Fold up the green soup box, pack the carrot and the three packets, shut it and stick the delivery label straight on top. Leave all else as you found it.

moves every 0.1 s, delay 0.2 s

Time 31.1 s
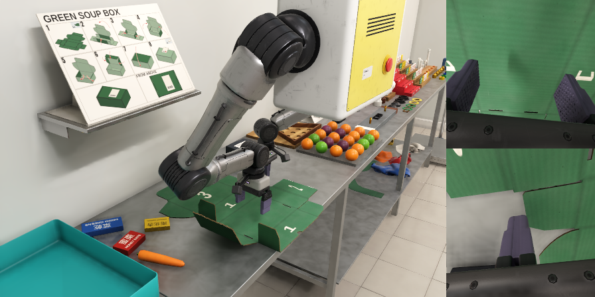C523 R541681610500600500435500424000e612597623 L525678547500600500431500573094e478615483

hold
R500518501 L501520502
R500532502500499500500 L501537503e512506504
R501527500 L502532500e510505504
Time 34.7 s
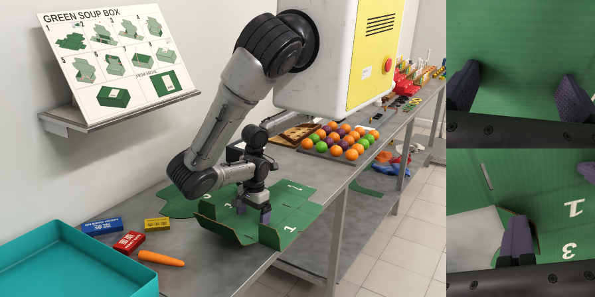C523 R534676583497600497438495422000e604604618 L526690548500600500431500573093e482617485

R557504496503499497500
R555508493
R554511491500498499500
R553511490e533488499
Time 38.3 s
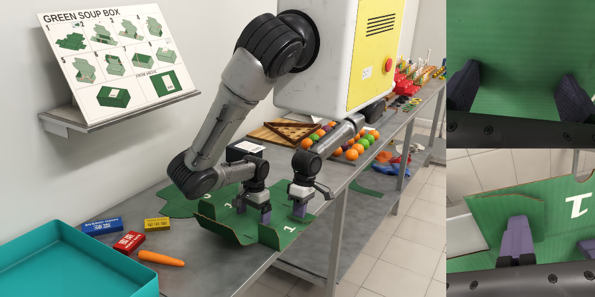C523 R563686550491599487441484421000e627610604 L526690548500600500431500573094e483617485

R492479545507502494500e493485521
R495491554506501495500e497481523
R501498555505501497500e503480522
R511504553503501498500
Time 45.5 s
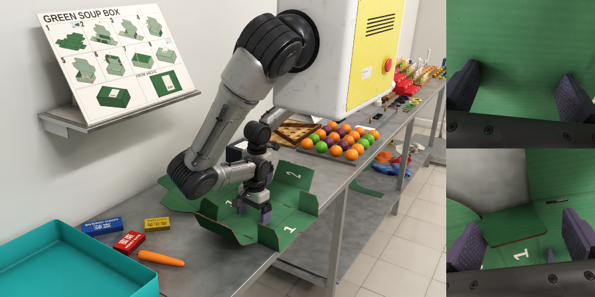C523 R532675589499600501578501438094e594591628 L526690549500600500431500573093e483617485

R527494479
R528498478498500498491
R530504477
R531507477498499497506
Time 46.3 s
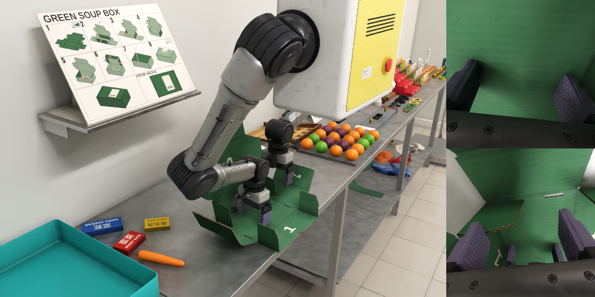C523 R551667574499600501579501438085e606591628 L526690549500600500431500573093e483617485

R544512466e518514486
R539519469e516515485
R526534480e509516484
R512544492e500516485
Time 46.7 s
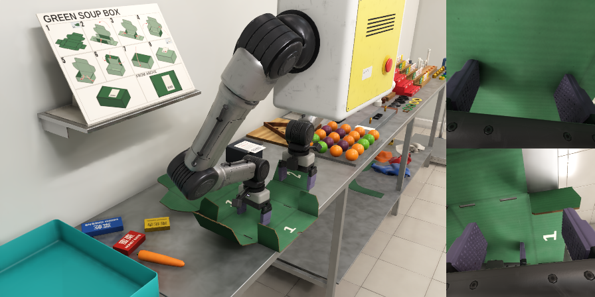C523 R567668561500600500579500438094e614596623 L526690549500600500431500573093e483617485

R499531502
R493509507500500500500
R490496509
R490492509
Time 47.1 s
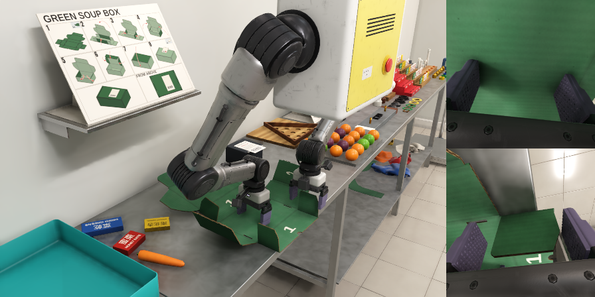C523 R571681558500600500579500438094e613600620 L526690549500600500431500573093e483617485

R489490509
R489490509
R490490509
R489490510
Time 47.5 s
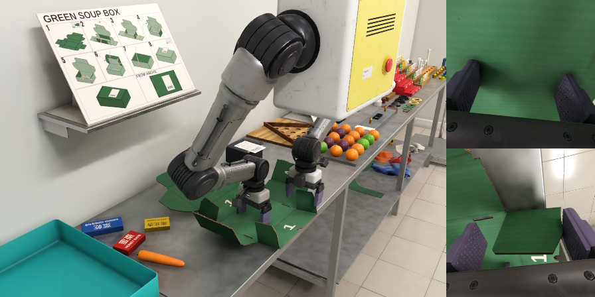C523 R568678560501600499579498438094e612599622 L526690549500600500430500572093e483617485

R488490511
R485490513
R481490516
R479491518501500501494
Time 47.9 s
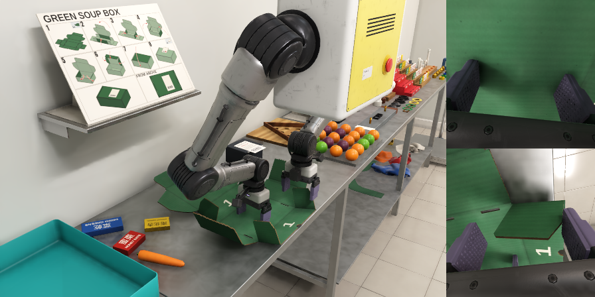C523 R564674564501600499579499438094e610596624 L526690549500600500430500572093e483617485

R475495521
R474501522502500502490
R474509522
R477516521e489500501
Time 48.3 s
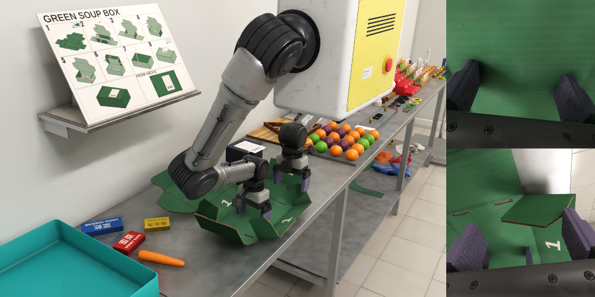C523 R557669569504600497579496438088e606593627 L526690549500600500430500572093e483617485

R487519514e494502499
hold
hold
hold
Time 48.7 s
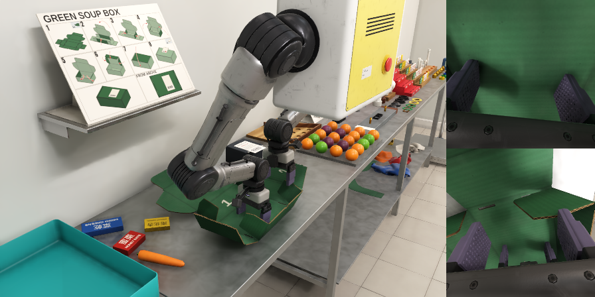C523 R548669576504600498579495439083e601591629 L526690549500600500430500572093e483617485

L501492497
R506514497 L501475497
R505501497 L501461497
R503485497 L501458497
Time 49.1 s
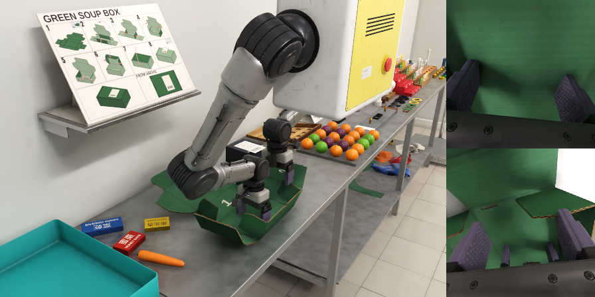C523 R549669576504600498579495439083e601591629 L526688549500600500430500572094e481616484

R500467499 L501458499
R500456500501500503504 L499457502
R510461494501499502500 L499458501e487490506
R522471485501497501510 L500460499e488490506
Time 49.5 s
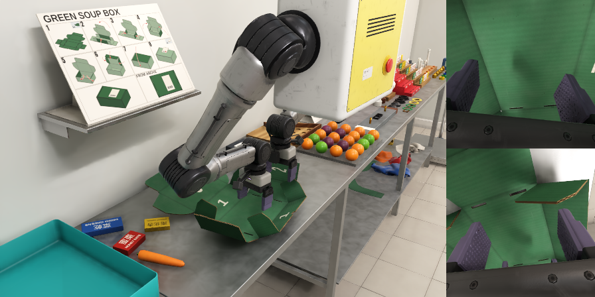C523 R550660575501600500579499438084e604587631 L526670548500600500431500572094e476613484

R532483478500496500500 L496462499500496500500
R534492476500496500500 L492466499500494500500
R523498484500497500500 L493480498499495500500
L497494499
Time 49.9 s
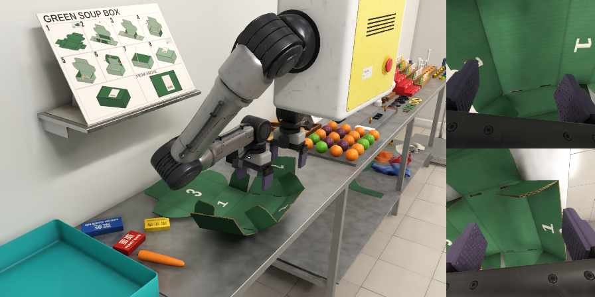C523 R560649569500600500581500442094e610586631 L525653548500600501428500570094e471610486

hold
R500501500
hold
hold
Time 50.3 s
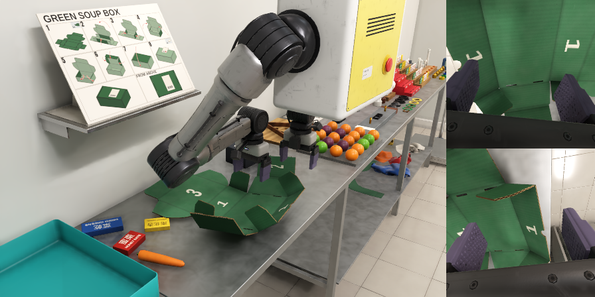C523 R564648566500600500582500443094e611587631 L524649548500600500426500567094e471609486

hold
R499501500
L500501500
R499501500
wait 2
R494500508500496500500
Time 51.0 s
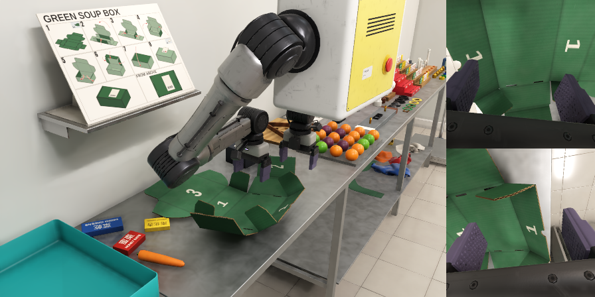C523 R563649566500600500582500443094e611587631 L524650548500600500426500567094e471609486

R489500515500493500500e492488508
R490500513500494500500e493490507
hold
hold
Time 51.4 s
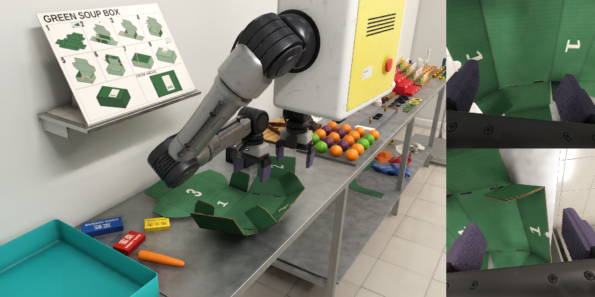C523 R560649570500600500586500450094e609584633 L524650548500600500426500567094e471609486

hold
hold
hold
L499523501500499500500
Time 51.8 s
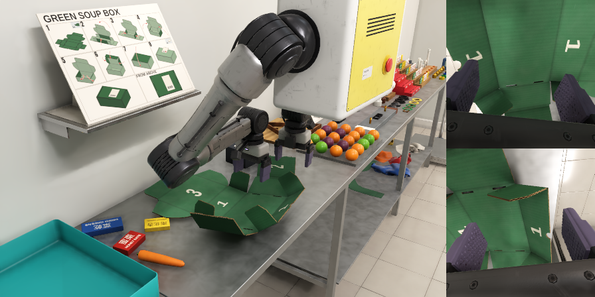C523 R560649570500600500586500450094e609584633 L524650548500600500426500567094e471609486

L498546502500497500500
L498556502500496500500
L497554503501497500500
L497551503501497500500
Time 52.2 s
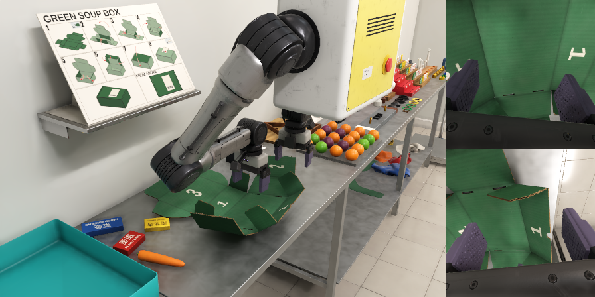C523 R560649570500600500586500449094e609584633 L523665549500600499424500565094e475613484

L497546501
L499538500
R500503500 L500529500500499500500
R500515500 L500520501
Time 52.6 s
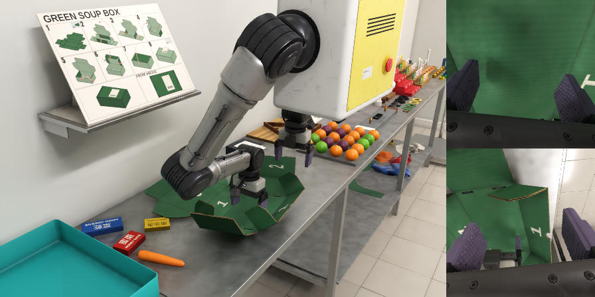C523 R560649570500600500586500449094e609584633 L522685549500600500422500563094e480616483

R500528500 L500513500
R499534500 L500509500
R499535501 L500509499
R500537501 L500510499
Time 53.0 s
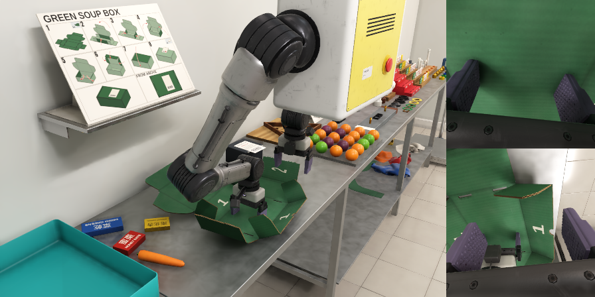C523 R560658570500600500586500449094e609587631 L522690550500600500421500562093e483617483

R500536502
R492522506
R484506511500500500497
R479497513
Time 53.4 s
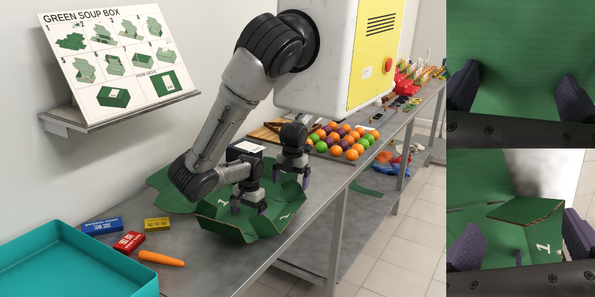C523 R558672571500600500586500450094e607592627 L522690550500600500421500562093e483617483

R478496514500500500494e485494505
R476498516e484494505
R475502516
R478508515502500503495
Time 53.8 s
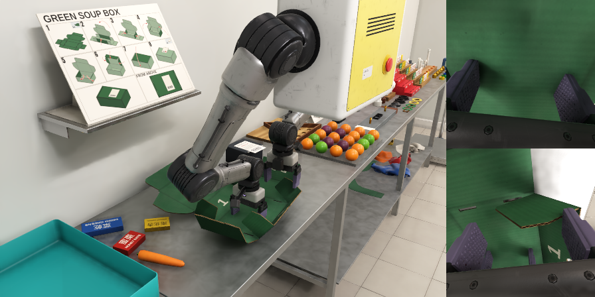C523 R550670576503600498586497449089e601590629 L522690550500600500421500562093e483617483

R482512513
R491511508
hold
hold
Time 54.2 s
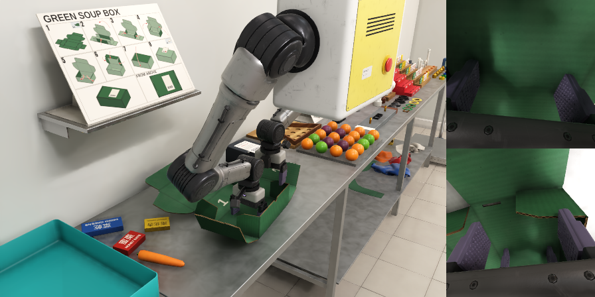C523 R542672580503600499586497449085e596589629 L522690550500600500421500562093e483617483

L500489500e492496501
L500468500500500500460
L499452501500500500460
L500450499500500500460
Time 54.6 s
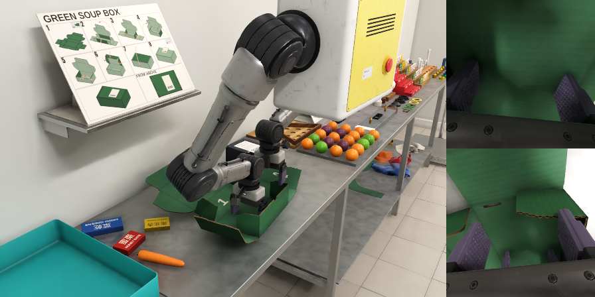C523 R542672581503600499586497450085e596590629 L522684550500600500422500562094e480616483

L509452498500498500500
L519458495500496500460
L533474491500494500460
L542491489499492500460
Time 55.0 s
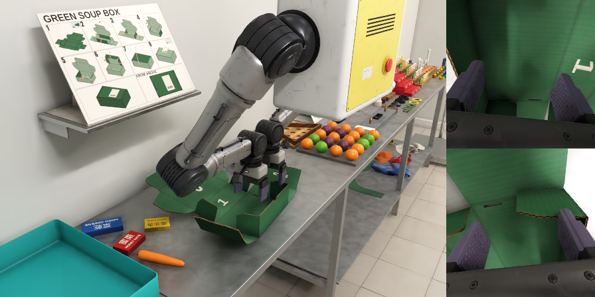C523 R542672580503600499586497449085e596590629 L526665549500600501420500560074e477614483

L541510489499493500460
L531526492500494500467
L516540495
L506543498
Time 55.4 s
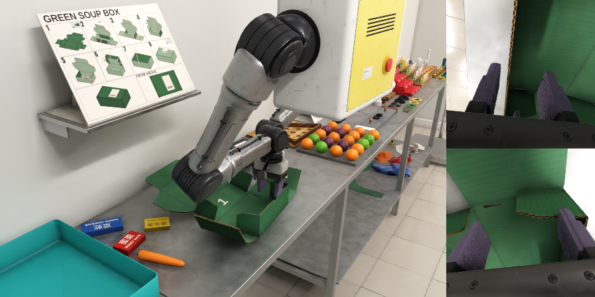C523 R542672581503600499586497449085e596590629 L541668545500600500414500551038e488620484

L499529499e504502499
hold
L499501500
L500500500500500500476
